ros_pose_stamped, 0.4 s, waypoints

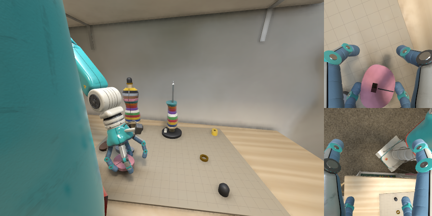R 311 -221 510, -28 -20 -94, -9 98 -19, 126, tips 0 -73 123, 72 0 123, 0 72 123, -72 0 123. L 204 370 57, 16 -31 -94, -30 -92 25, 81, tips 0 46 123, 46 0 123, 0 -49 123, -48 0 123. Base. Head 56 18. Camera 129 77 334, 54 78 -31, 82 -57 0
right_pose: {position: {x: 0.3115, y: -0.2212, z: 0.5103}, orientation: {x: 0.032, y: -0.984, z: 0.099, w: 0.147}}
right_gripper: {position: 0.1261}
right_thumb: {thumb_x: 0.0000, thumb_y: -0.0725, thumb_z: 0.1232}
right_index: {index_x: 0.0724, index_y: 0.0000, index_z: 0.1233}
right_middle: {middle_x: 0.0000, middle_y: 0.0724, middle_z: 0.1233}
right_ring: {ring_x: -0.0724, ring_y: 0.0000, ring_z: 0.1233}
left_pose: {position: {x: 0.2040, y: 0.3703, z: 0.0572}, orientation: {x: 0.974, y: -0.139, z: 0.104, w: 0.143}}
left_gripper: {position: 0.0814}
left_thumb: {thumb_x: 0.0000, thumb_y: 0.0458, thumb_z: 0.1229}
left_index: {index_x: 0.0457, index_y: 0.0000, index_z: 0.1230}
left_middle: {middle_x: 0.0000, middle_y: -0.0490, middle_z: 0.1226}
left_ring: {ring_x: -0.0479, ring_y: 0.0000, ring_z: 0.1227}
base: {forward: 0.0000, left: 0.0000, turn_left: 0.000}
head: {pan: 0.969, tilt: 0.318}

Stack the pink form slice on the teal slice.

right_pose: {position: {x: 0.3115, y: -0.2216, z: 0.5099}, orientation: {x: 0.032, y: -0.985, z: 0.097, w: 0.141}}
right_ring: {ring_x: -0.0723, ring_y: 0.0000, ring_z: 0.1233}
left_pose: {position: {x: 0.2524, y: 0.4071, z: 0.1134}, orientation: {x: 0.966, y: -0.191, z: 0.096, w: 0.147}}
left_gripper: {position: 0.0660}
left_thumb: {thumb_x: 0.0000, thumb_y: 0.0454, thumb_z: 0.1229}
left_index: {index_x: 0.0460, index_y: 0.0000, index_z: 0.1230}
left_middle: {middle_x: 0.0000, middle_y: -0.0409, middle_z: 0.1226}
left_ring: {ring_x: -0.0409, ring_y: 0.0000, ring_z: 0.1227}
base: {forward: -0.0003, left: 0.0000, turn_left: 0.000}
head: {pan: 0.967, tilt: 0.320}
